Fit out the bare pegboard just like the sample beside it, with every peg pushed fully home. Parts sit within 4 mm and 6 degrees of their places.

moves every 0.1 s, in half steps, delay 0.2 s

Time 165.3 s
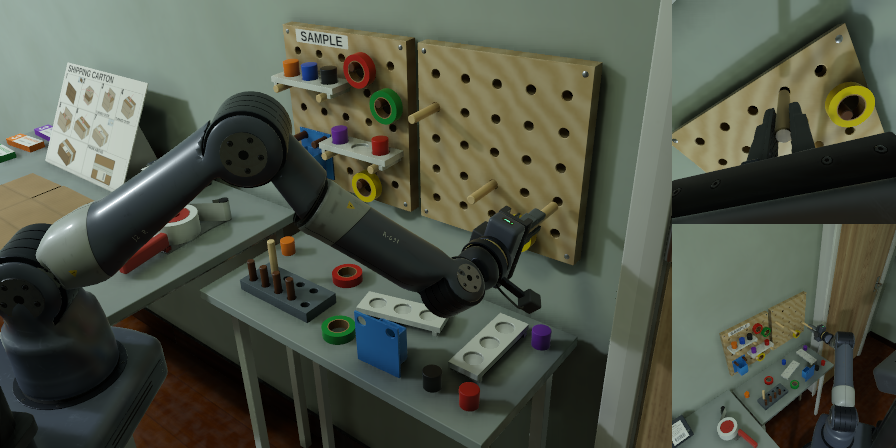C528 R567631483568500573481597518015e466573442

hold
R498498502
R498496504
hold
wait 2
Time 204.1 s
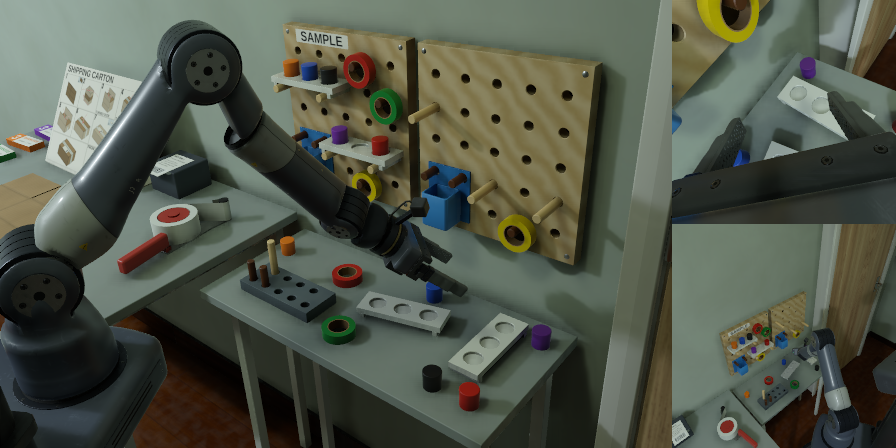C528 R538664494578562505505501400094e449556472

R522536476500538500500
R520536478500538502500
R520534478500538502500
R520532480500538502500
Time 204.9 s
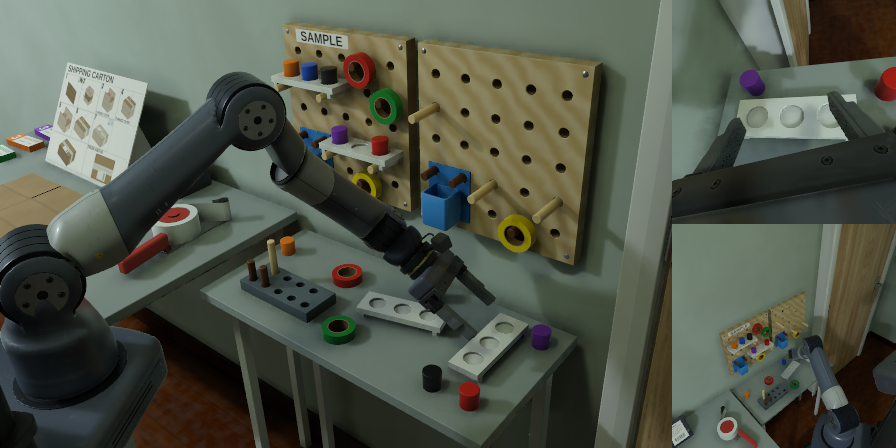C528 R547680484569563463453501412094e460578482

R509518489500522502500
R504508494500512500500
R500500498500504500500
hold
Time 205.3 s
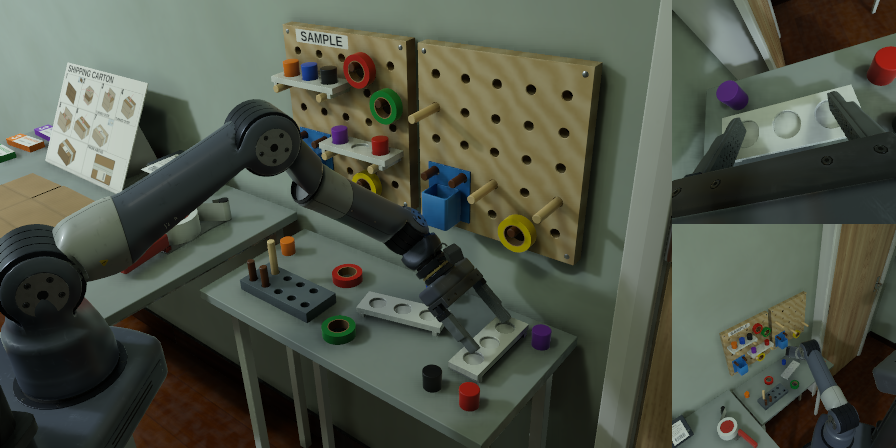C528 R551686481556564448432500426094e464589484

hold
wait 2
R500508500
R502516502
R502520502
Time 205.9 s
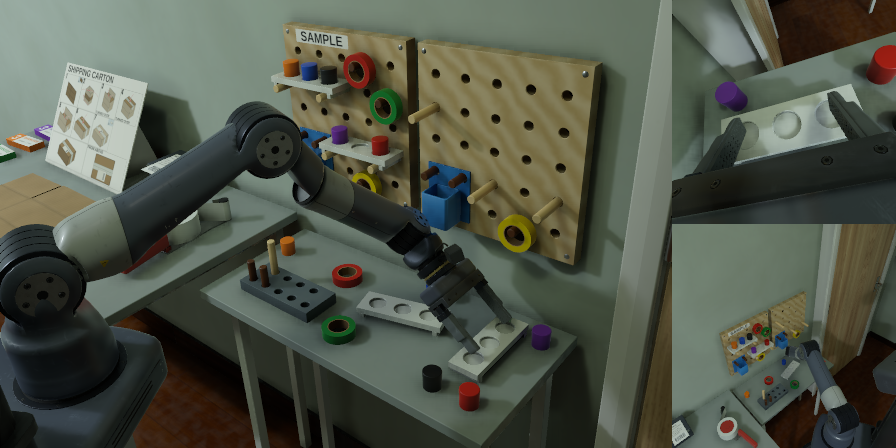C528 R551686481556564448432500427094e464590484

R500516500
R498508500
R498500500
R498500500
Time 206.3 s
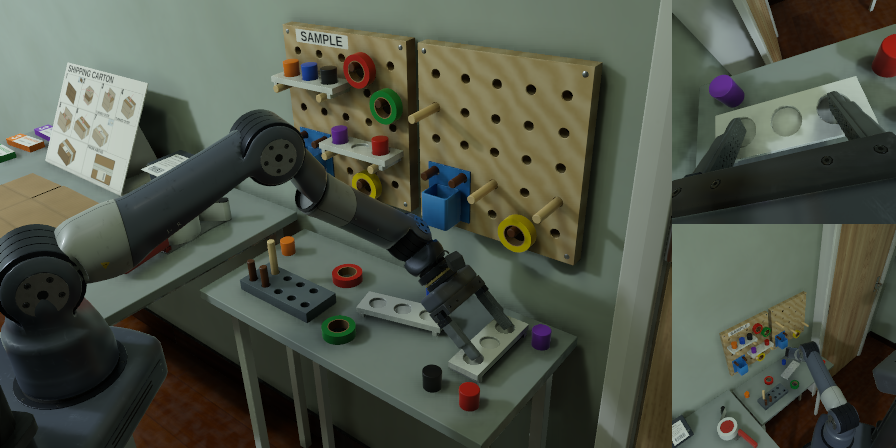C528 R551690481556564448432499427094e465594485

hold
R498500498500500498460
R498500498500500500460
R498500500502500500460
R500500500502500500460
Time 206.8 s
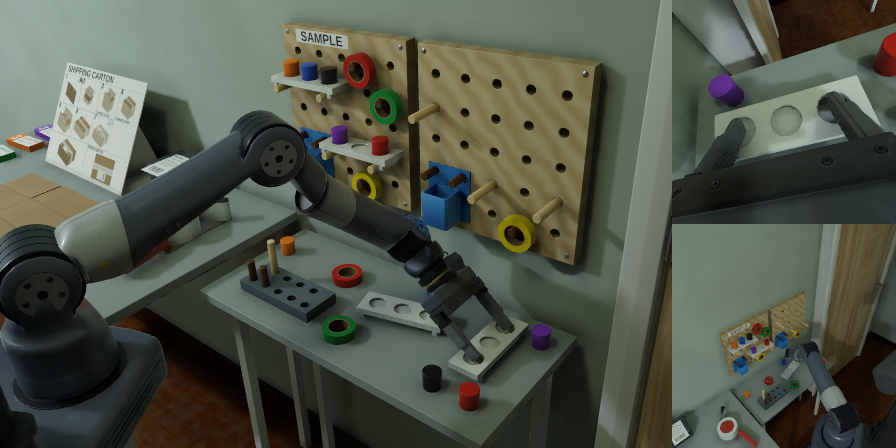C528 R551691481557564448432500427088e465594485

R500500498500500500460
R498500498500500500490
R498498498500500500490
R498484498500498500490
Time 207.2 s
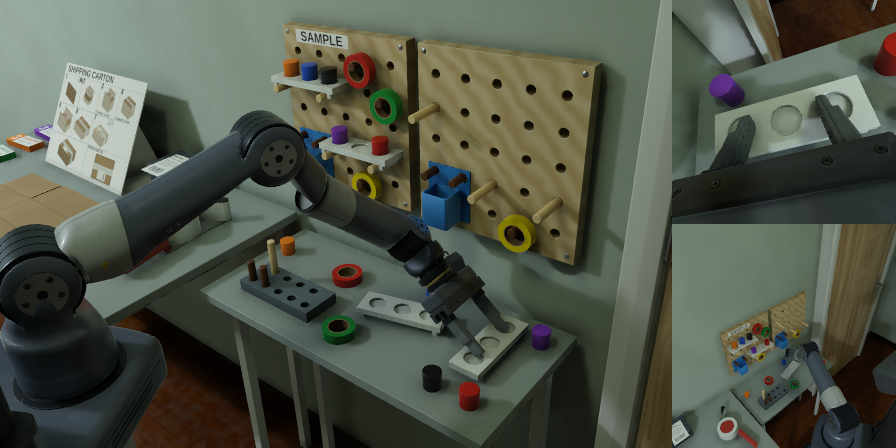C528 R551691481556564448432500426069e465594485

R500466496500494498500
R501448492500484496500
R499442488500474496500
R497436486498468496500
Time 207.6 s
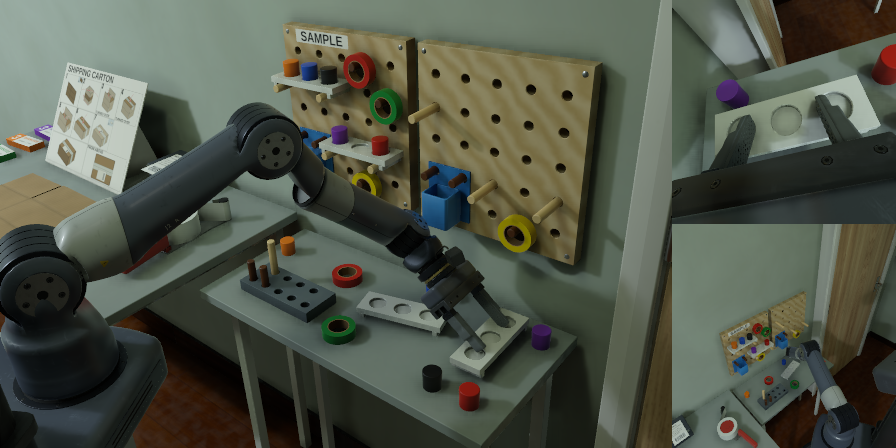C528 R551686481559564450435501424069e464590484

R497434484498464496500
R497432482498464494500
R496434480500466494500
R495430482500464496500
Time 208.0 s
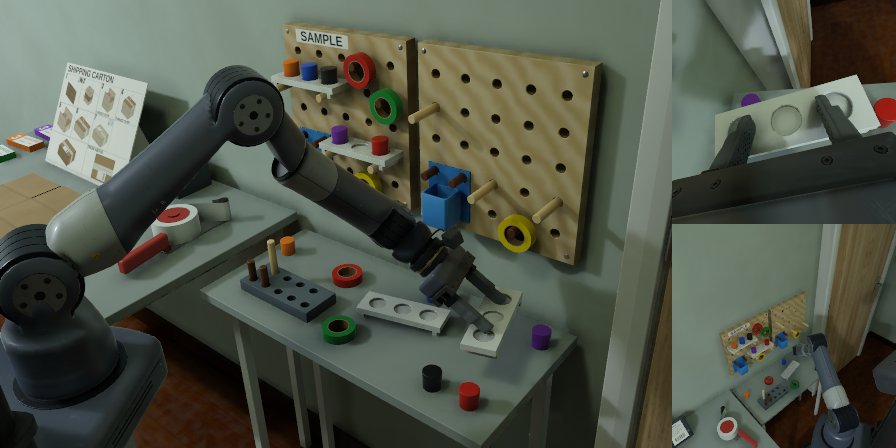C528 R551672478572561467456502410069e460574477

R495430484498464498500
R499428488498464500500
R501424492500464502500
R502424496502464502500
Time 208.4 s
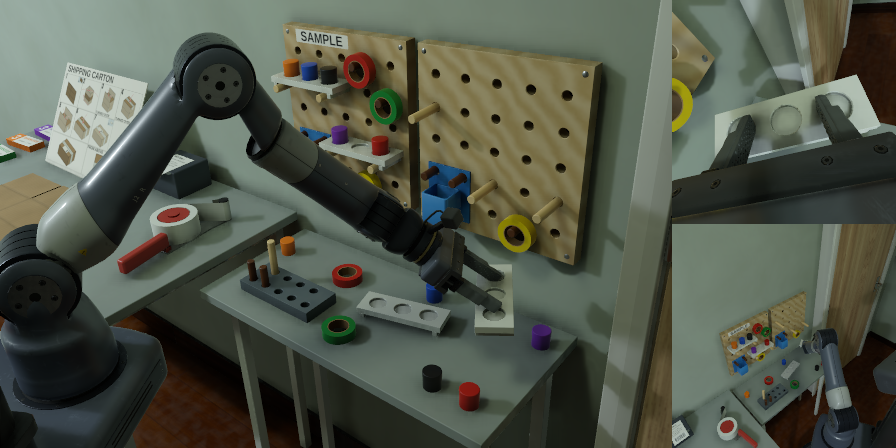C528 R551660474579559485479503402069e454560467

R506424498502464500500
R512424503502464498500
R515426509502464498500
R515430515504464496500
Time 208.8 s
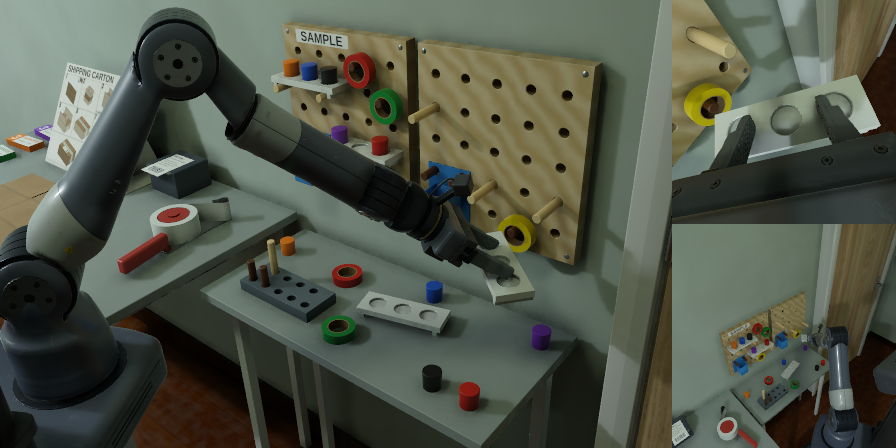C528 R551643473579560508507503400069e446549457

R516432523504464496500
R517432536502464496500
R516446544500464498500
R518462554496464502500
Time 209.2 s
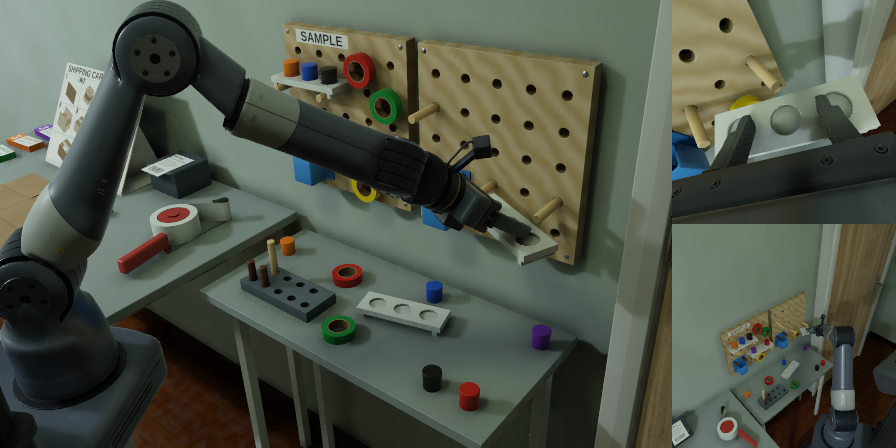C528 R556626478574558534538505408069e442546451

R517480560494466503500
R517498566492468503500
R517510566490470501500
R514514553492476501500
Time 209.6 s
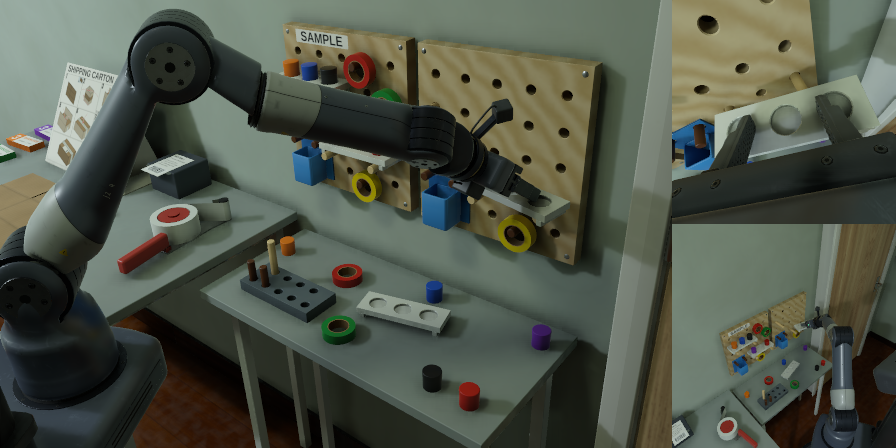C528 R559619488564560549558504419069e446549451

R507510535496484502500
R503504518498492500500
hold
R498498500
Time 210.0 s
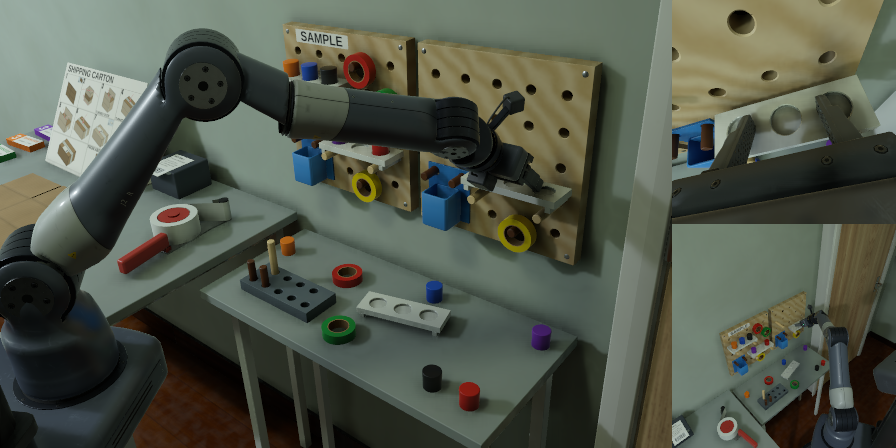C528 R562622500552564556573500432069e453556455

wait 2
R502504506502498500500
R505510510
R505516508
R502516504
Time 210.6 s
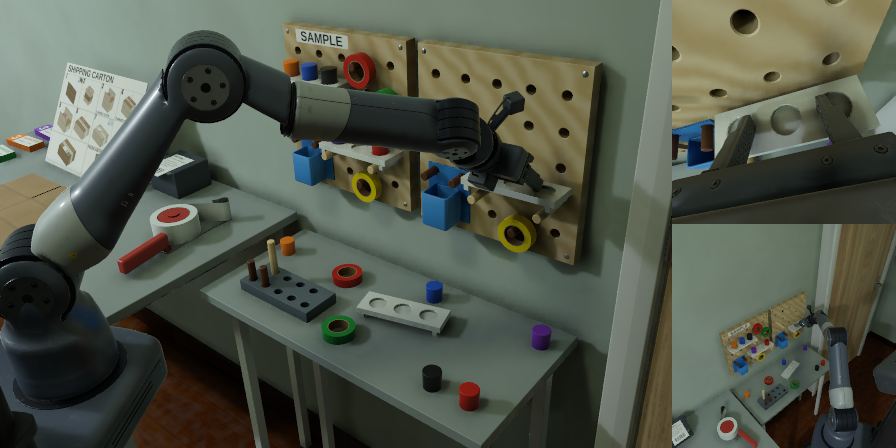C528 R563623501552564557573500432069e454557456

R498510500
hold
hold
hold
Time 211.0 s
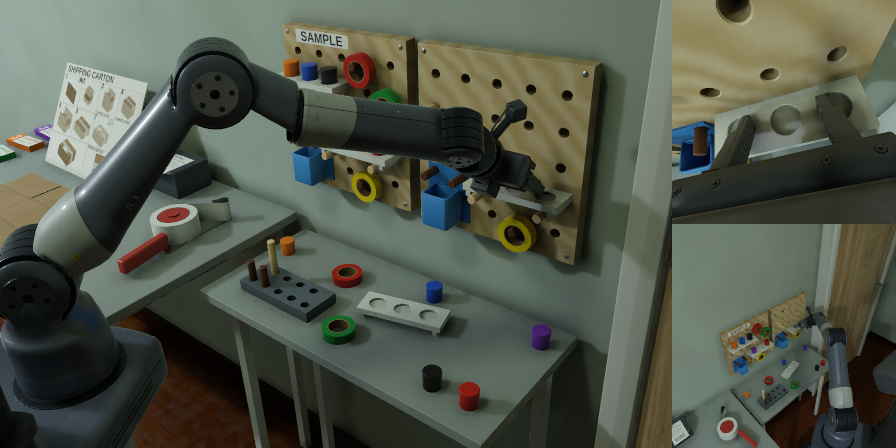C528 R564626503552564557574500432069e456559456

R498500500500500500513
hold
hold
hold
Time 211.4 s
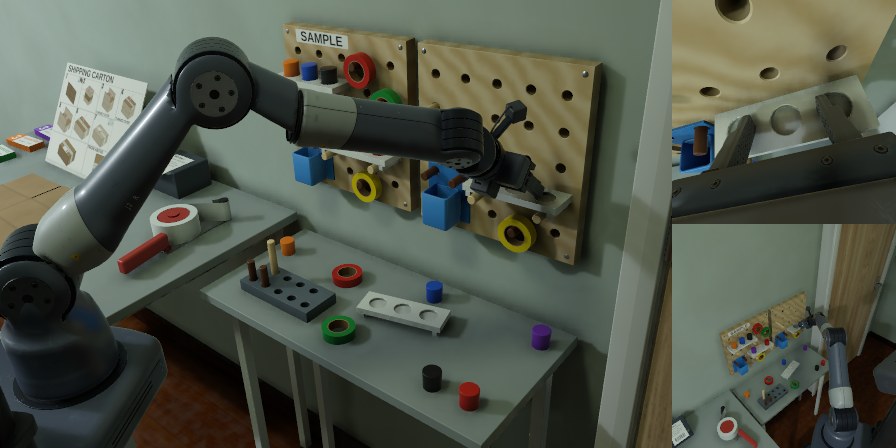C528 R564626502552564557574501432073e456559456

R498496500
R496484498
R495472492
R483470468498500502500
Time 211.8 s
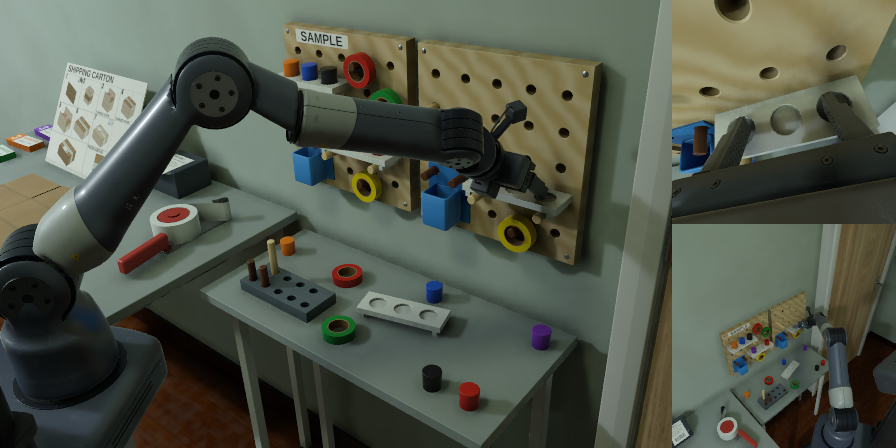C528 R564626502552564557574501432082e456559456

R470478445496502502500
R466502431496502502500
R468532429496502504467
R481562440
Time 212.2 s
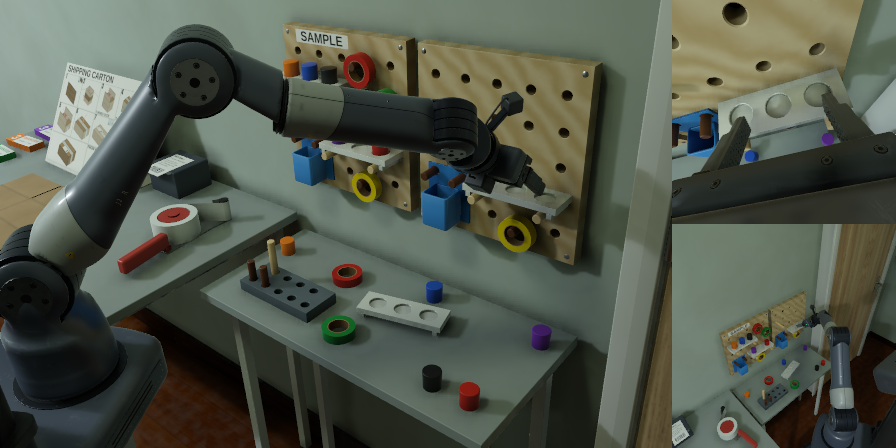C528 R559621494552565555573500432082e452554453

R496584455498500504500
R512598475496500506500
R523598490
R528602498498500502500
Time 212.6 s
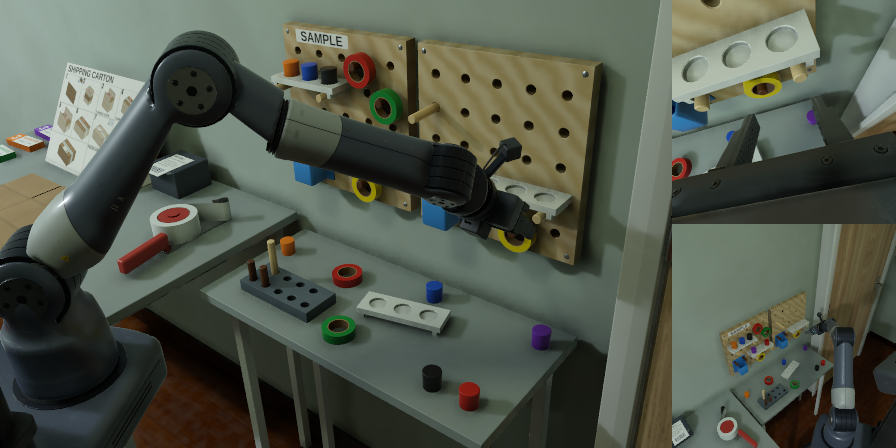C528 R557636482550568554573501431055e453555448

R532602501498500502500
R530598504
R528598504498498500500
R528594504
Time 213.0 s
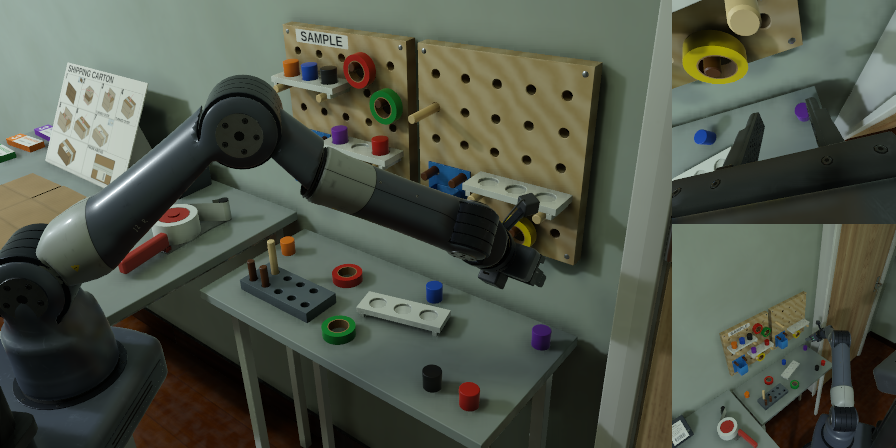C528 R564659482549570552573501431049e464569448

R526588504
R520568504
R512546501
R504518500
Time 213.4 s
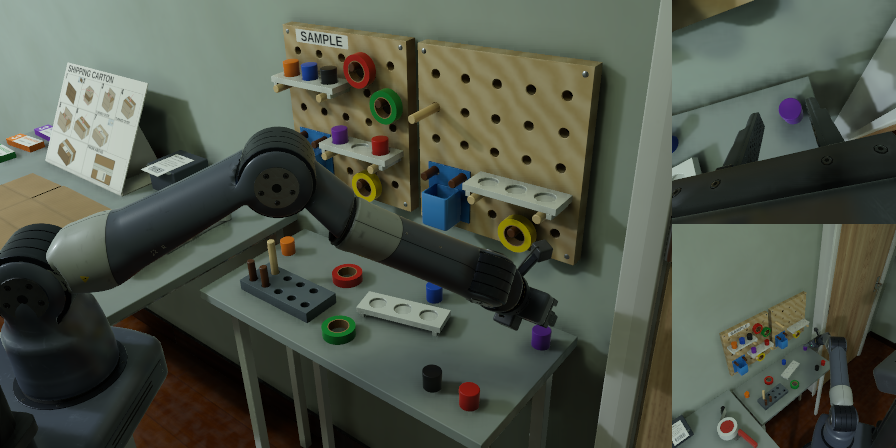C528 R570680483548570552573500432049e473587449

R500504500498500500500
hold
hold
R502504506
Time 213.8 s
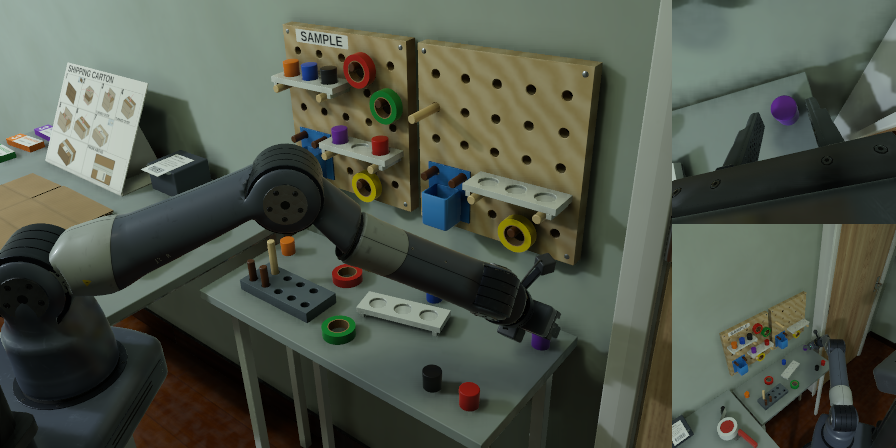C528 R571684483548571552574500432049e474594449

R505510514502502500500
R505522514
R507530513
R509530511
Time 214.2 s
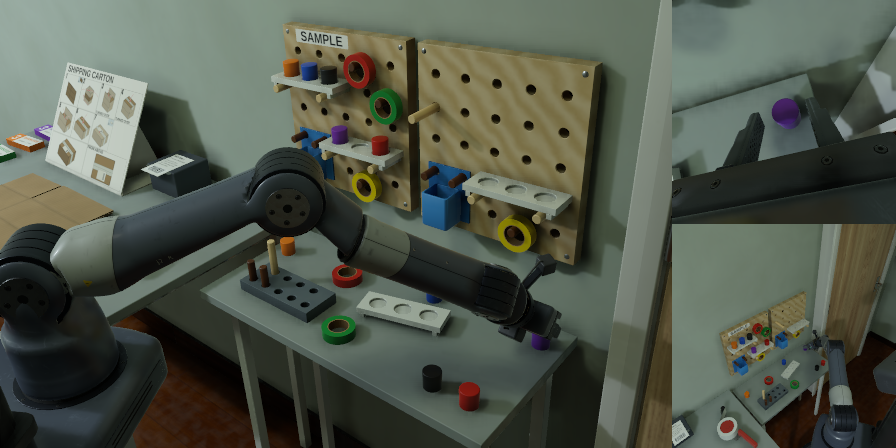C528 R572686485548570552573500432049e475595450

R507526509
R502516504
hold
hold
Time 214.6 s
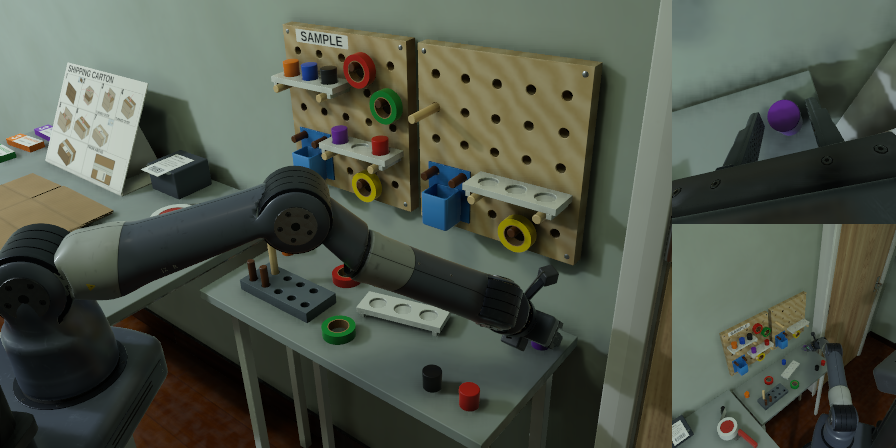C528 R574692487548570552573501432049e476603451

R500498500498500500460
R500498500498500500460
R498498500500500500460
R498498500502500500462
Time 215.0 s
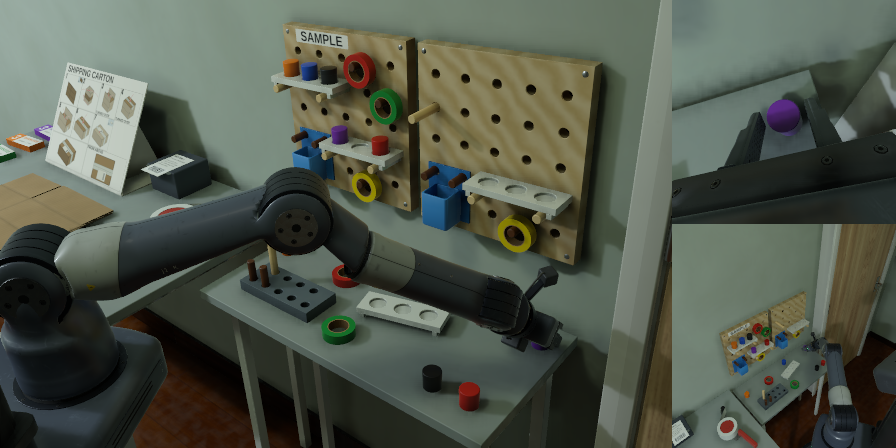C528 R574692487548571552573500432046e476603451

R498498500
hold
R498494500
R496480498
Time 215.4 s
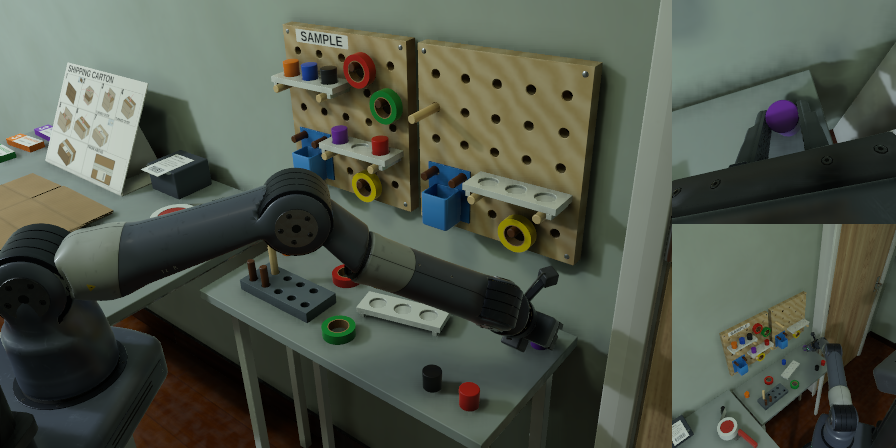C528 R574692487548570552573501432031e476604451

R490460495
R479436488502500500500
R467418481
R461408485502500502500
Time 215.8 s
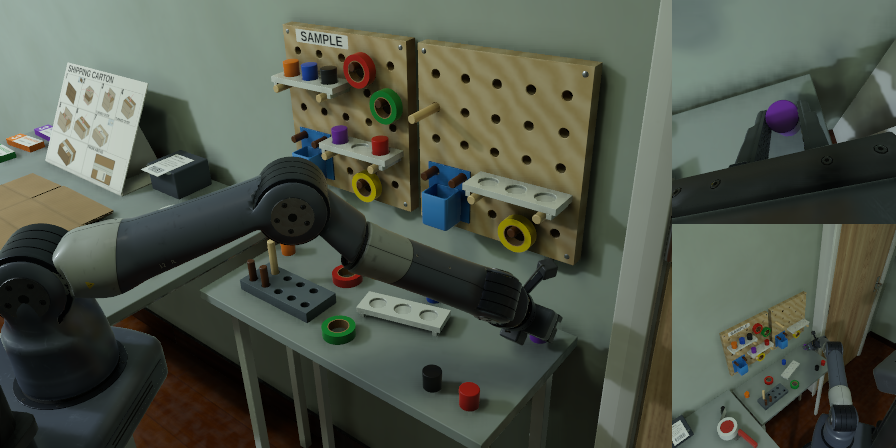C528 R573686486548570552573501432031e476599451

R460400493
R462400503
R463396509500498502500
R463398515
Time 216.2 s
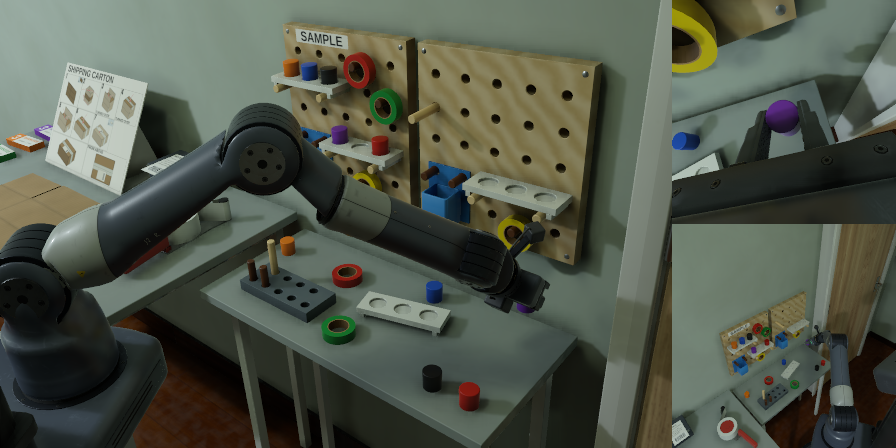C528 R566669483548570553573502431031e469579449

R464400517498500502500
R464400519
R464400517
R464400521
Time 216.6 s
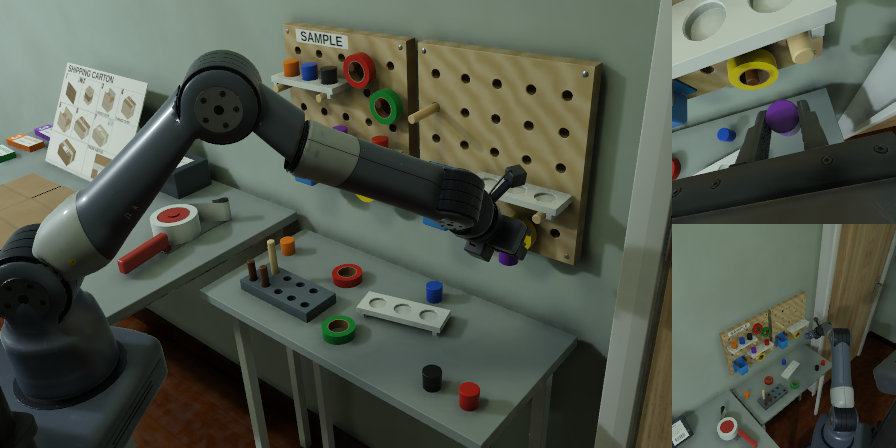C528 R558647486547571553573502432031e458562450

R467402529
R481420541498500498500
R494442552
R508470569500500498500
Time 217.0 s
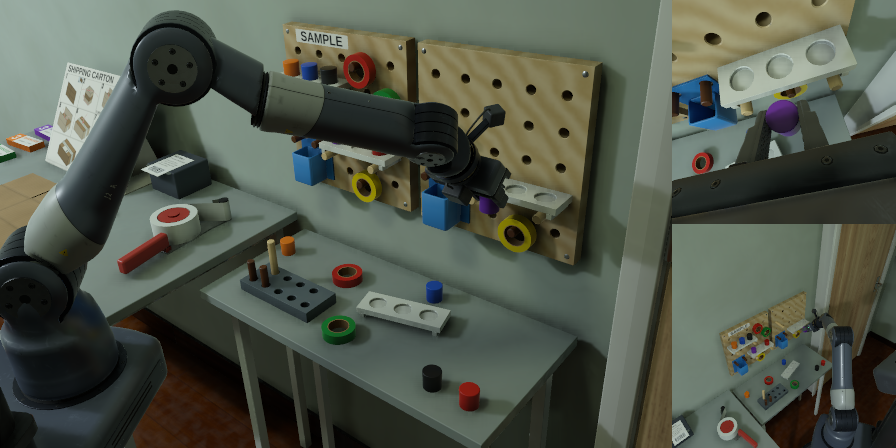C528 R550623492547571552573502431031e447549451

R520498576502500498500
R519512566
R512512545500500498500
R506506523
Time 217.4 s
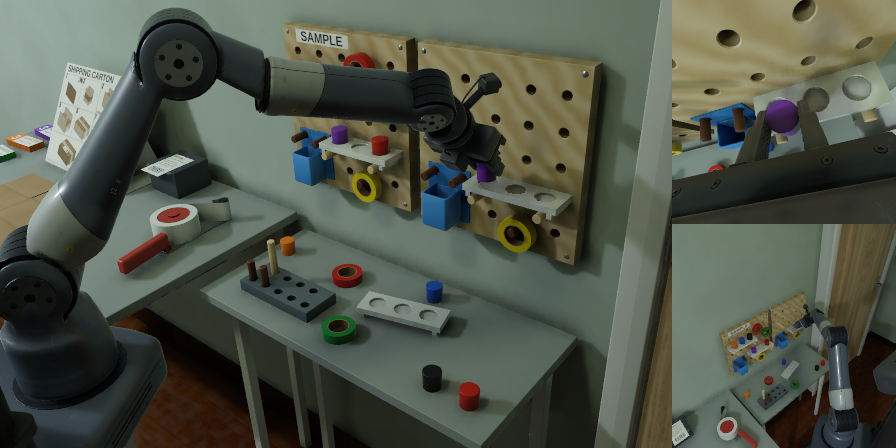C528 R552619506548571552573501431031e446550457

hold
hold
hold
R498506500
R500516502500498502500
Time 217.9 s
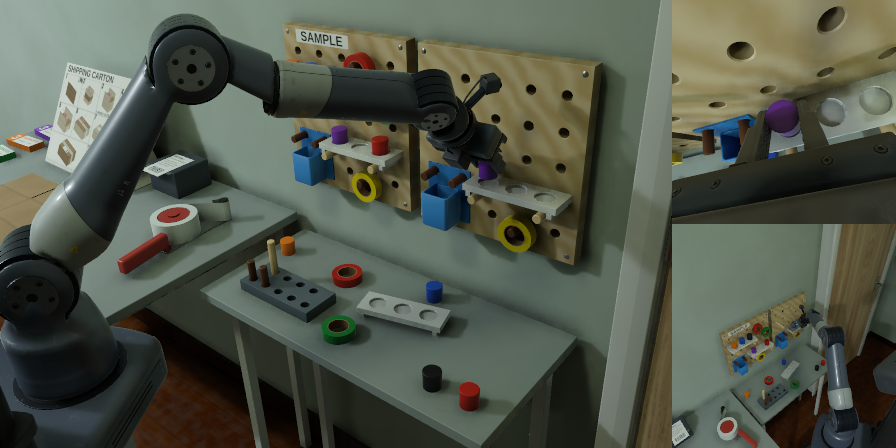C528 R554620511548570552573500431031e448552460

R500518504
R498516500
R496508500
R498502500
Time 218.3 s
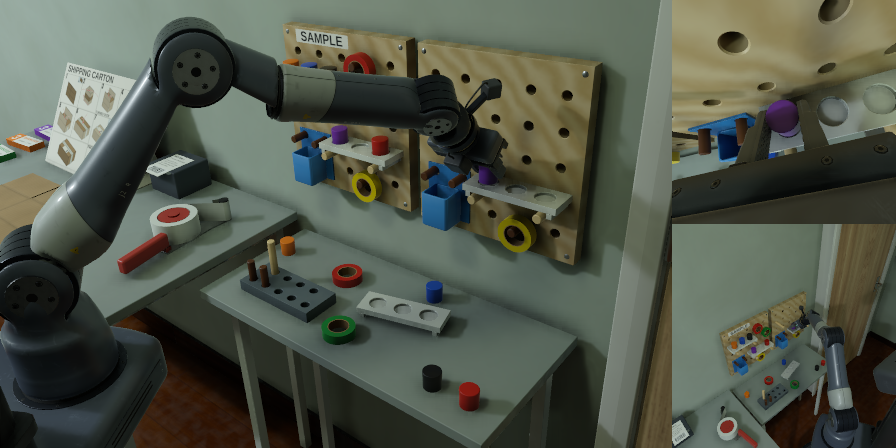C528 R554623511547571552573501432031e449553461

hold
hold
R498498500500500500510
R498498500500500500509
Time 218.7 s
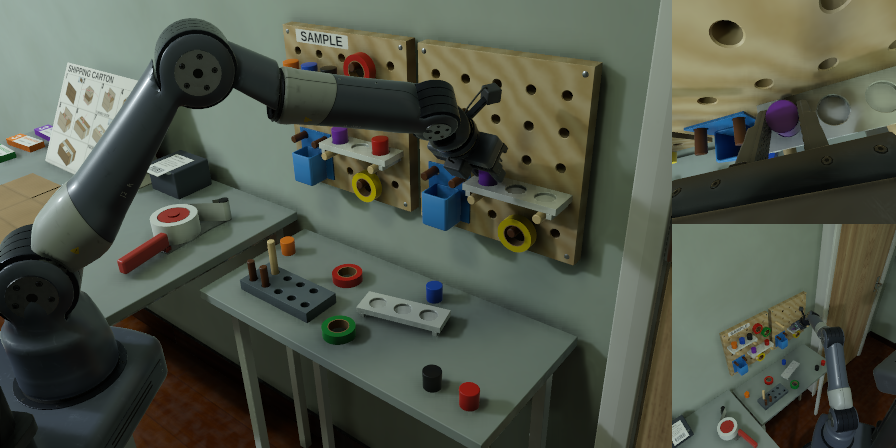C528 R554624511547571552573501432031e450554461

hold
hold
R496496498
R493482493
R487466487
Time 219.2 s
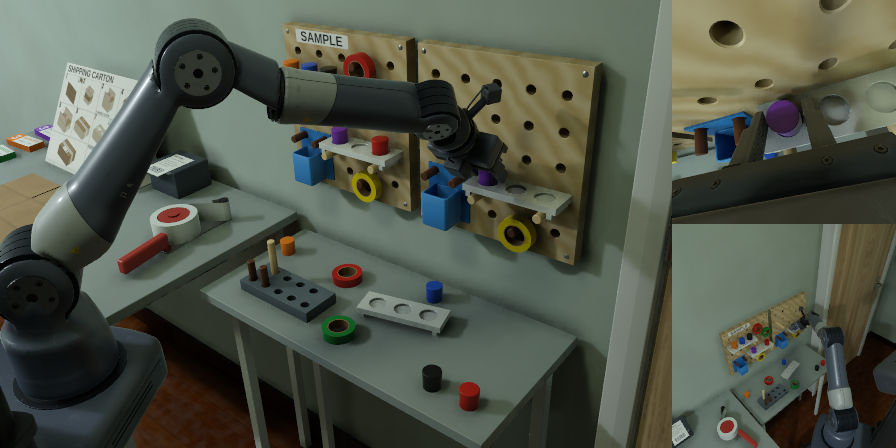C528 R554624511547571552573501432040e450554461

R483464483
R480474478
R475500464
R470526449500498502500
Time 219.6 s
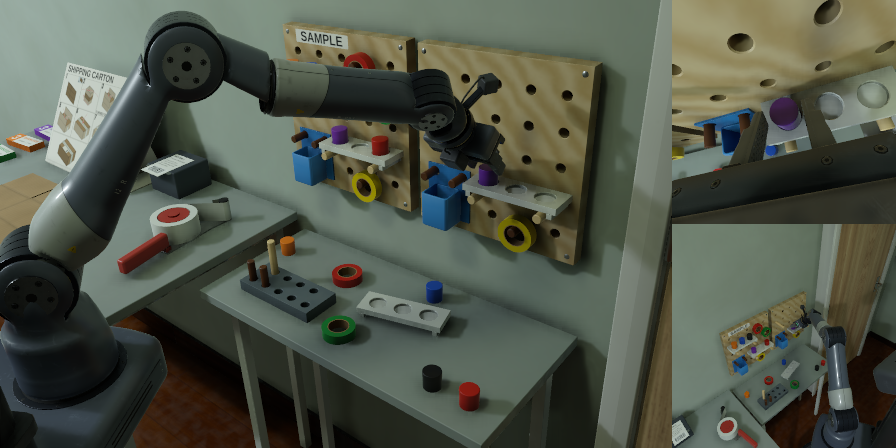C528 R552619509547571552573501432040e447550459

R471550439
R475566434
R481576432
R485578435500500500509
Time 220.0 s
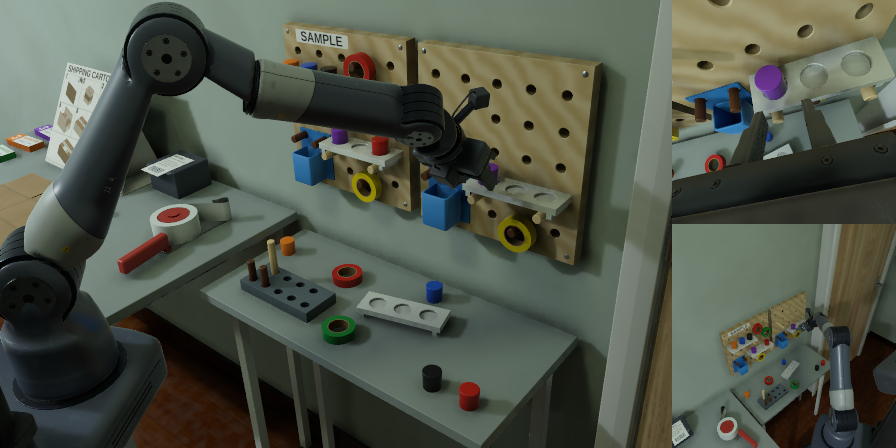C528 R547622500546571553574502433040e444547455

R483578436
R483580434
R483578434
R483576438
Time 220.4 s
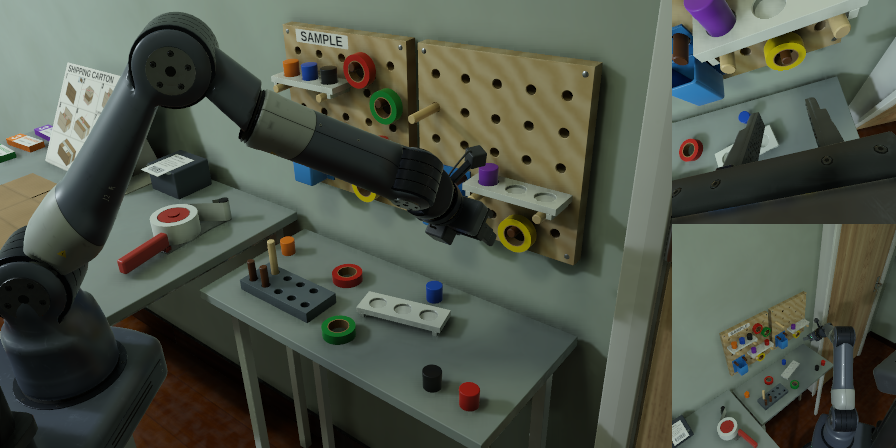C528 R543638486546571553574502433048e447550449

R481578438
R481578436
R481578436498500498500
R481576438
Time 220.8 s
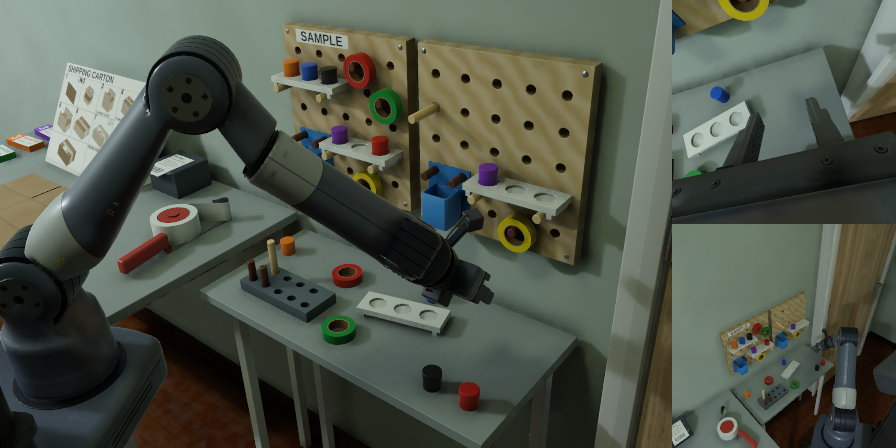C528 R540656472546571553574502433049e454556442

R481572442
R480568446500502498500
R485552459
R490534473
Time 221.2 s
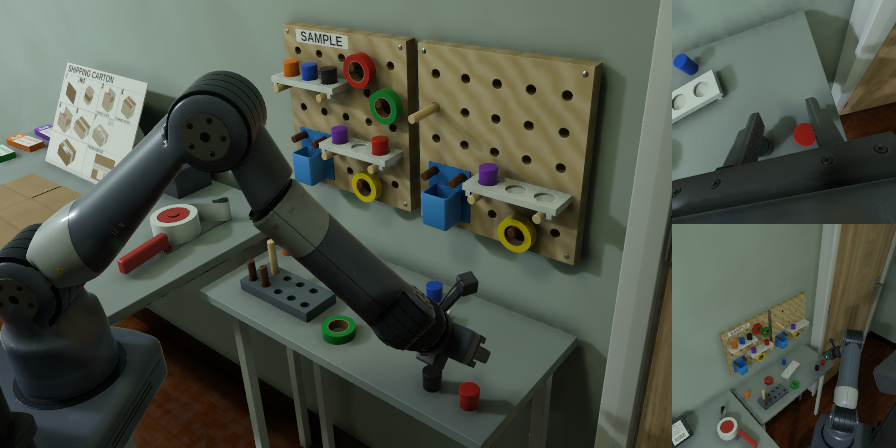C528 R536675456547571552574501433049e460565433

R495516488
hold
hold
hold
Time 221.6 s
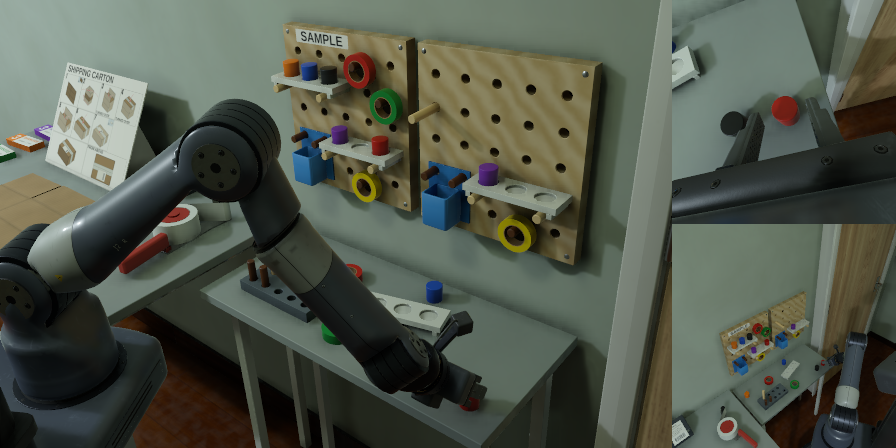C528 R534683450548570552573500432049e463571428

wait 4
R501504508
R507512515498500500500
R509524515
R509530513
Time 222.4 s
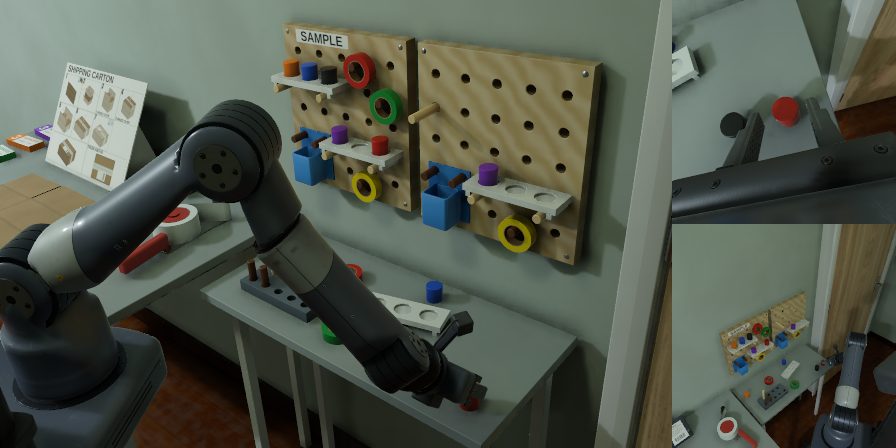C528 R534684451548571552573500432049e463571428

R509530511
R505528510
R503516506
hold
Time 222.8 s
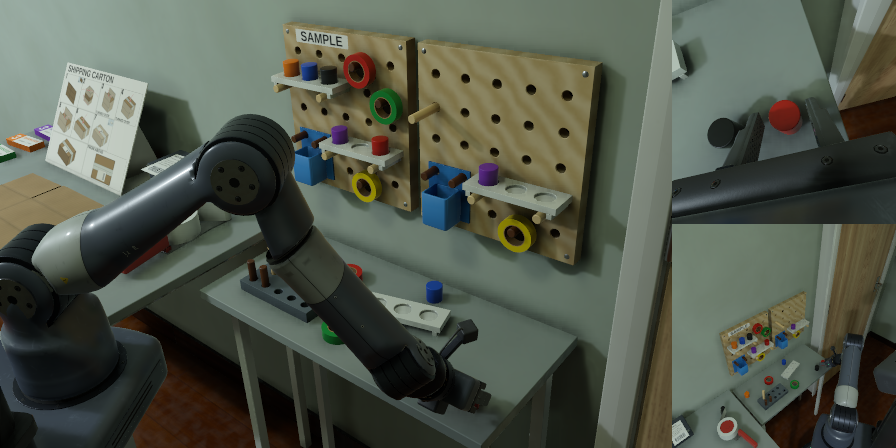C528 R537691453548571552573500432049e466576430

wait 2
R498498500500500500460
R498498500500500500460
R498498500500500500460
R498500500500500500461
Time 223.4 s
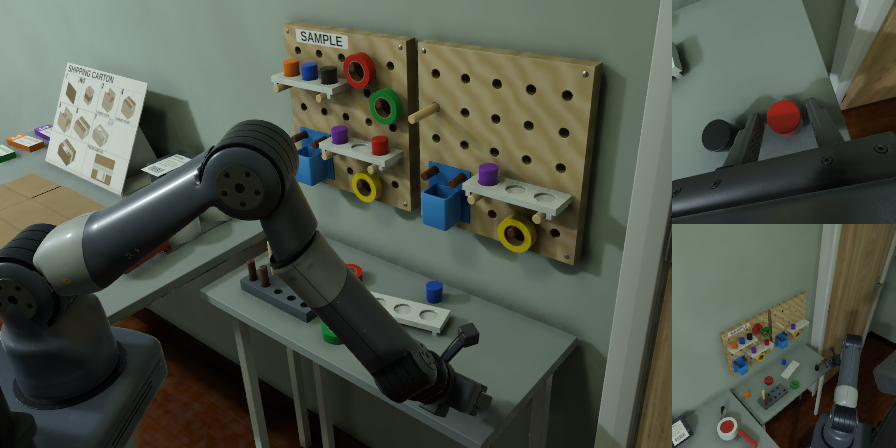C528 R537692454548571552573500432048e467578431

hold
hold
R500488502
R502470504
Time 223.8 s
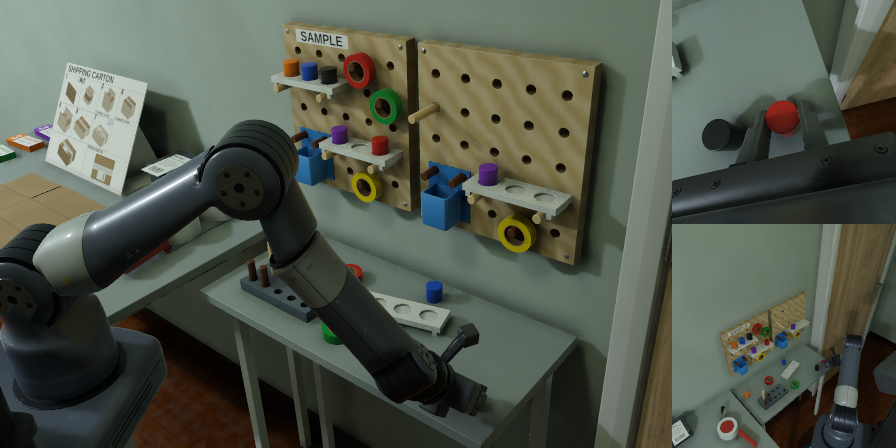C528 R537692453548571552573500432031e467578430

R509446511
R520426522
R530412531502498500500
R533406535
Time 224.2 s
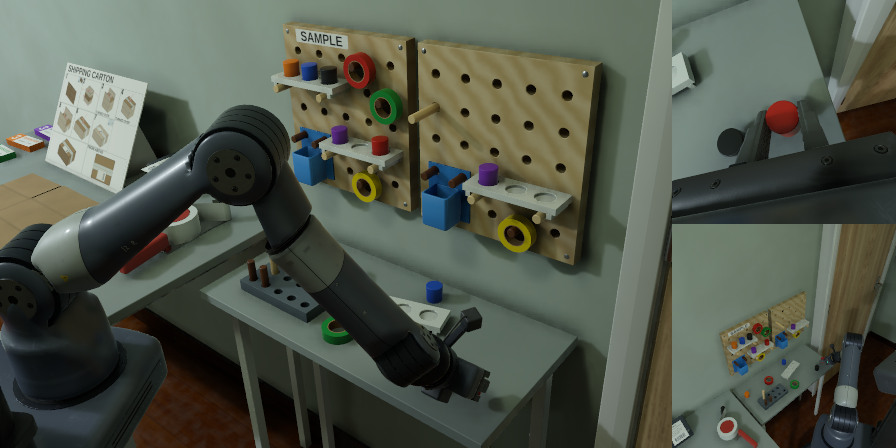C528 R539684455548571552573500432031e465574432

R535402537
R533404537
R533404537
R533404537
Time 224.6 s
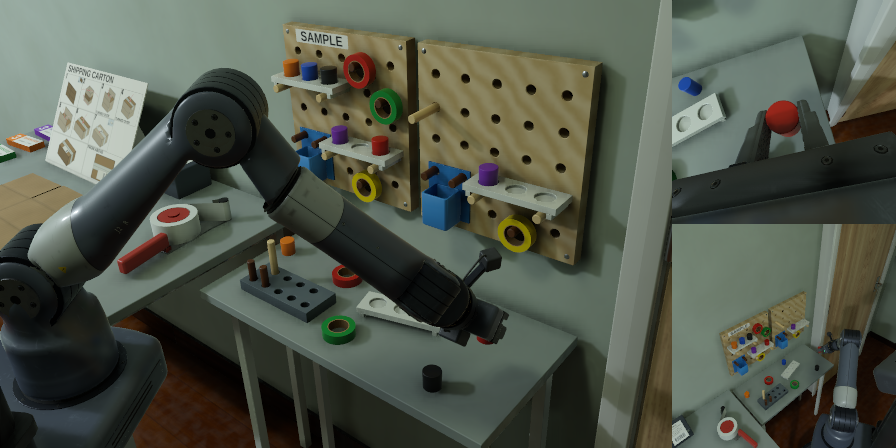C528 R546664463547571552574500433031e460564437

R535400537
R531406537502498498500
R533402539
R531406537
